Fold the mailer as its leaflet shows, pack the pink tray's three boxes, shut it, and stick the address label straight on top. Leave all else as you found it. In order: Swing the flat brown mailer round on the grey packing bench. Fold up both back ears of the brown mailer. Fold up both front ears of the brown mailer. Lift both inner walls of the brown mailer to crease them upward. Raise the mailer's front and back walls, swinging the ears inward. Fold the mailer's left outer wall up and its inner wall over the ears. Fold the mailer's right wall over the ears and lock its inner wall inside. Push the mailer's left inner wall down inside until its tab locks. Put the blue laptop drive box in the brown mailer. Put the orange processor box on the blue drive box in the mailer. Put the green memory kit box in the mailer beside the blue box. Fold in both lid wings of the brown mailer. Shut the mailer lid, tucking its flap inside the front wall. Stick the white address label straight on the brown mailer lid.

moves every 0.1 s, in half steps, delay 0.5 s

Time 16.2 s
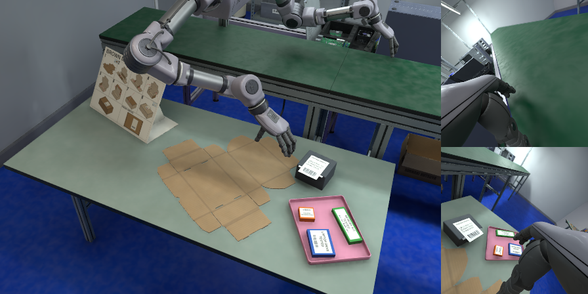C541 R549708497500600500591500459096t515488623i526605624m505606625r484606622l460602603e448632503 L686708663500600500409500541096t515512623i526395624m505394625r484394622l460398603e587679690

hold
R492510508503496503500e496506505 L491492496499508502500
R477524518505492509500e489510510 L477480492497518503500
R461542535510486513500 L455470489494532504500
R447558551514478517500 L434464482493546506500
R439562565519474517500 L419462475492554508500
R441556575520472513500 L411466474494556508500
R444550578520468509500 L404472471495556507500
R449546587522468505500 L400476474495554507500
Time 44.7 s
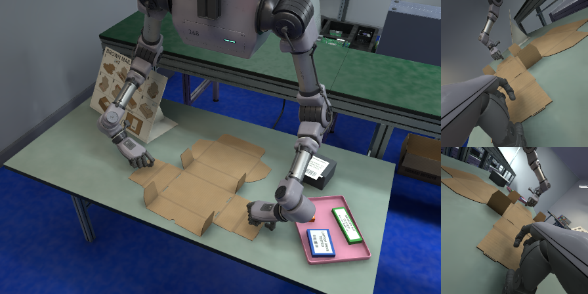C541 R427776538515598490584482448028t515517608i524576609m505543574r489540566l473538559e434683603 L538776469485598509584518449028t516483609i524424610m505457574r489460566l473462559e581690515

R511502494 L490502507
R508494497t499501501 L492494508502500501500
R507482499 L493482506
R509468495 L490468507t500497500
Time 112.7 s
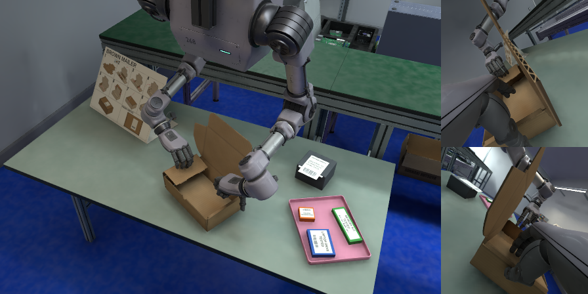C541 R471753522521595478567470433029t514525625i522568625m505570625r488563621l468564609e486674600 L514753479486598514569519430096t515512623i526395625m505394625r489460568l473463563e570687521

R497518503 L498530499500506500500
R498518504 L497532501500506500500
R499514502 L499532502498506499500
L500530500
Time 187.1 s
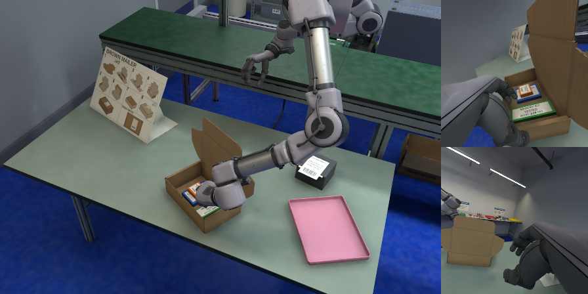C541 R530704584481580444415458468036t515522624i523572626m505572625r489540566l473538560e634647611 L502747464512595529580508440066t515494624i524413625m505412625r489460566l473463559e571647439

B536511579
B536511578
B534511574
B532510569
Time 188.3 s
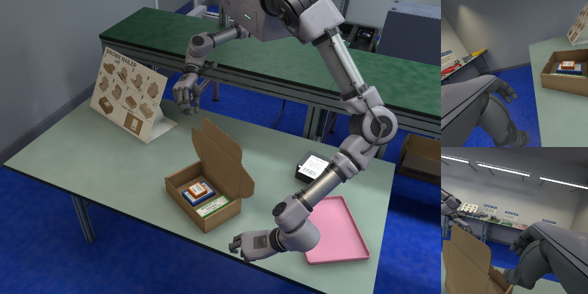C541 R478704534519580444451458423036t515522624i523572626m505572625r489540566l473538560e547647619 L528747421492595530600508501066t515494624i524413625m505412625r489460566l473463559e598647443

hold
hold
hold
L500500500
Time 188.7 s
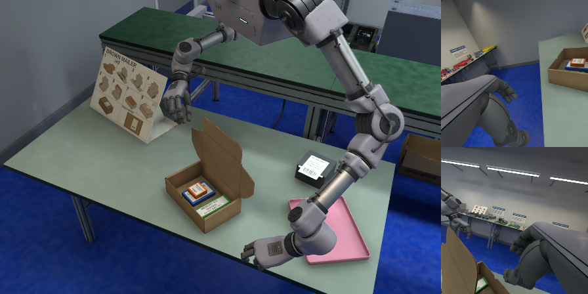C541 R473704522526580446461458418036t515522624i523572626m505572625r489540566l473538560e528647614 L536747416489595529599508513066t515494624i524413625m505412625r489460566l473462559e603647446

hold
hold
R510510513503502497500 L492502518501494503500t500496500i500502500m500502500
R519520530508502492500 L482502540500488504500t500493500i499506500m500506500
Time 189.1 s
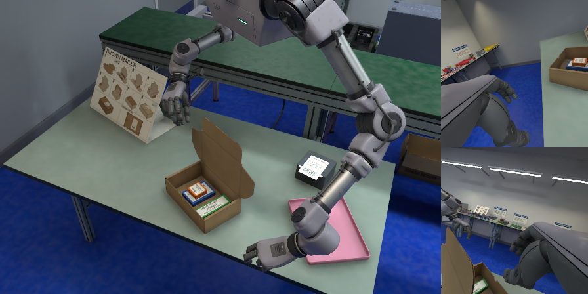C541 R473704522526580446461458418036t515522624i523572626m505572625r489540566l473538560e527647613 L536747416489595529599508513066t515494624i524413625m505412625r489460566l473462559e603647447

R530534550512504488500 L477498568503482508500t500490500i499509500m500509500
R534542563515506485500 L472490584507476510500t500489500i499511500m500511500
R526546564518506479500 L477478588509476510500t500499500i500503500m500504500
R512548562518508473500 L482466590513478510500t500496500i500502500m500501500l500500499
R493540545516514470500 L492458582518486508500t500501500i500501500m500501500l500500501
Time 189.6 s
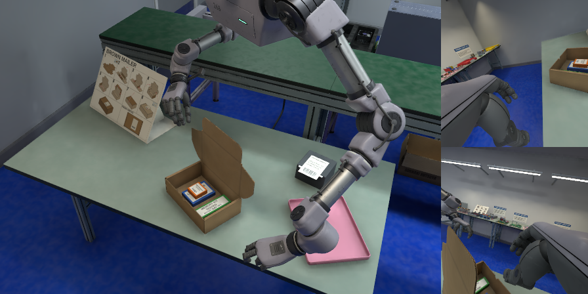C541 R475706525528581448459461417036t515522624i523572626m505572625r489540566l473538560e528645616 L535747420486595529598509518061t515491624i524415625m505414625r489460566l473463559e604647450

R484530530513518466500 L500452579520492504500t500497500i500505500m500504500l500500501
R479520517509518469500 L507446579523494503500t500496500l500500501
R479512508507514479500 L509446578525498502500t500499500i500501500m500500501
R487506501 L511446575528500501500t500494500i500503500m500502500r500500499l500500499
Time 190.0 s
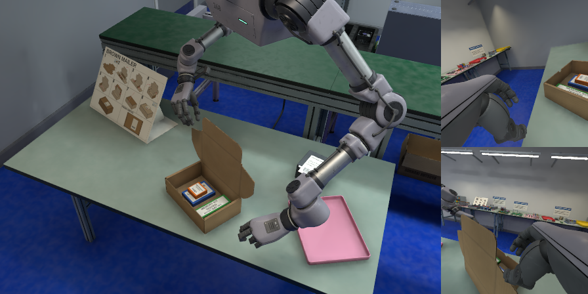C541 R480716539538582457450479416036t515522624i523572626m505572625r489540566l473538560e524639625 L529742439474591532592514535047t515484624i523422625m505422625r489460566l473462559e611646465

R496502500501502498500 L512448573529500499500t499500500i500501500m500501500r500500501
L509460559522502499500t500499500
L507470543518502499500m500501500r500500501
R499498497 L504484521m500501500
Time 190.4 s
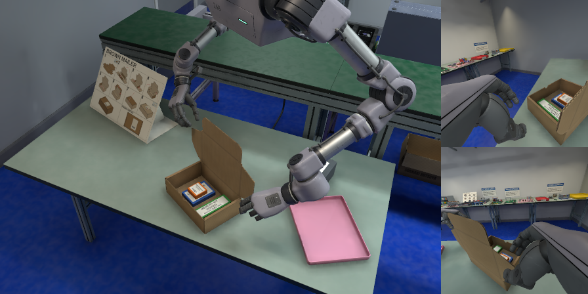C541 R477720543550575457438497422036t515522624i523572626m505572625r489540566l473538560e518640627 L530731457470584545590510542039t515480624i523427625m505426625r489460566l473463560e619638473

hold
hold
hold
R504508495501500498500t500501500i500496499m500499500 L496508505t500499500i500502500m500501500
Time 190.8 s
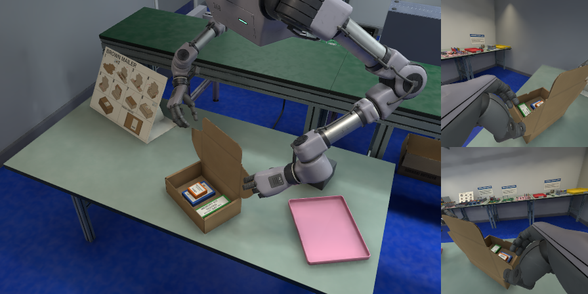C541 R476721544551575457437498423036t515522624i523572626m505572625r489540566l473538560e517641627 L532721470471575559591502542037t515479624i523428625m505427625r489460566l473463559e624632476

R507516488t500505500i499493499m500495500 L491516511t500496500i500505500m500505500
R510522482 L485522515501500498500
R511524479503500499500i500496500m500495500 L485524515t500496500i500505500m500505500
R511524479t500503500i500496500m500495500 L485524515503500499500t500496500i499505500m500505500
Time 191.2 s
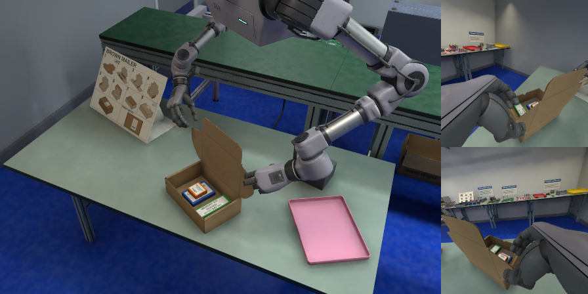C541 R476720543551575457437498422036t515522624i523572626m505572625r489540566l473538560e517641627 L532720471471575560591502542036t515479624i523428625m505427625r489460566l473463559e624631476

R511524481501500498500t500503500i500496500m500495500 L487522514t500496500i500505500m500505500
R508518486t500503500i500496500m500495500 L488518512501502498500t500496500i499505500m500505500
R506512492t500504500i500496500m500495500 L492512508t500496500i499506500m500505500
Rt500504500i500496500m500495500 L497506503t500496500i499506500m500505500
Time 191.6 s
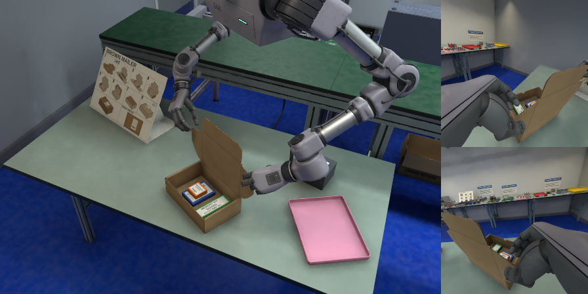C541 R478725540551574457437499423025t515526624i522565625m505568625r489540566l473538560e522645620 L530725474471575560591501542028t515475624i522433625m505432625r489460566l473463559e620637484

R501502498t500504500i500496500m500495500 Lt500496500i499506500m500505500
Rt500504500i500496500m500495500 Lt500496500i499506500m500505500
Rt500504500i500496500m500495500 Lt500496500i499506500m500505500
Rt500504500i500496500m500495500 Lt500496500m500505500
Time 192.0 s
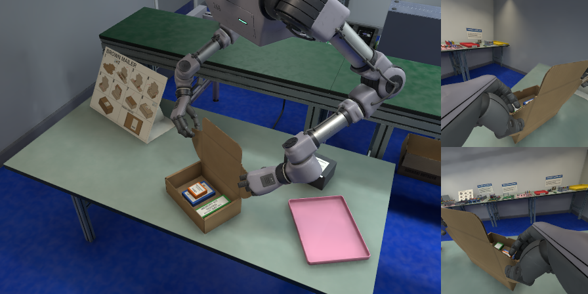C541 R480729537552574458437500423017t515529624i522561625m505562625r489540566l473538560e525648614 L527729477472574561591500541017t515471624i522439626m505438625r489460566l473463559e615641489

R500500500500498500500t500504500i500495500m500495500 Lt500495500i500503499m500505500
R498500499500490500500t499500500m500499500 L498500499500508500500t500495500
R495500496500480500500t500506498i500498499m500498498r500500499l500500499 L495500498500520500500t501491497i499507498m500503498r500500499
R492500492500466500500t502516494i500494497m500494496r500500497l500500497 L492500494500534500500t502481492i499513495m500507495r500500497l500500498
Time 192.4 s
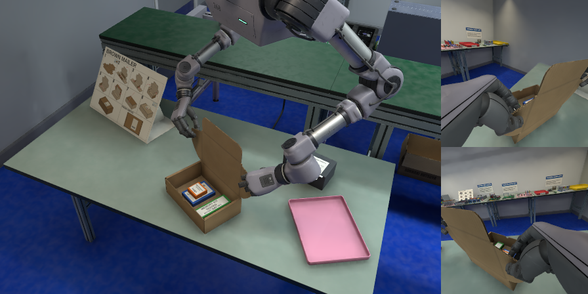C541 R480729536552574458437500423007t515534624i521556625m505555625r489540566l473538560e525648614 L527729477473574561591500541006t515466624i521446626m505444625r489460566l473463559e615642489

R491500492498456499500t503527488i499489494m500489493 L488500493501544503500t503474487i498518492m500511493
R490500489498456499500i499487494r500500497 L485500494501546503500m500509494r500500497l500500497
R488500488496458498500i499486494m500490495r500500497l500500498 L486500492501542503500t502474488i498519491m500509495r500500497
R487500485494460499500l500500498 L484500491502540505500i498519492m500508496r500500497l500500498
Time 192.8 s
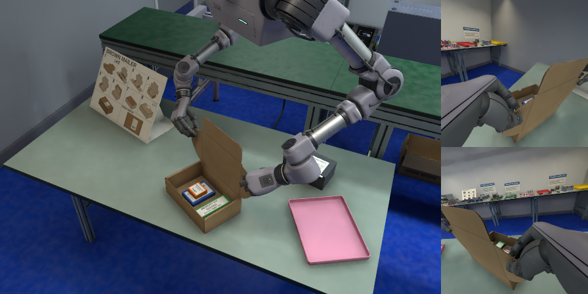C541 R480729536555574462443500418002t515535624i521553625m505552625r489540566l473538560e522650613 L527729477477574563594500535000t515463625i521447626m505449625r489460566l473463559e614643487

R485500480491462500500r500500497l500500498 L478500490503538508500r500500497l500500498
R486500477488464503500r500501497l500500498 L475500493501536513500
R490500474482468505500 L473500497498534519500i498520491r500499497l500499498
R495500467475472507500r500501497l500501498 L468500503500528524500
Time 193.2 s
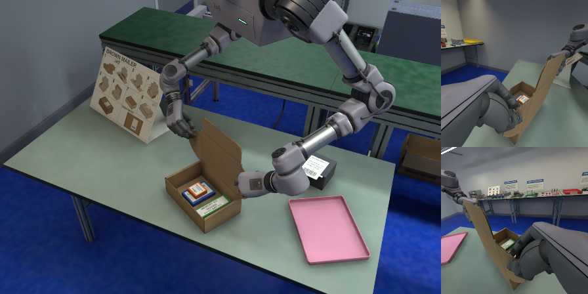C541 R479729535565573480471499404000t516539623i521554625m505550623r489540562l473538557e512658608 L525729476496574568600501504000t516462624i521447626m505451623r489460562l473462556e607651480

R502500461472476505500 L463500510501524529500t502473488m500506497r500499498l500499498
R510500456472476505500 L461502518501524529500
R514502458479476504500m500489493r500501499l500501498 L464504523503522523500i499517492m500509495r500499498l500499498
R502510460489482500500 L462512512504516511500
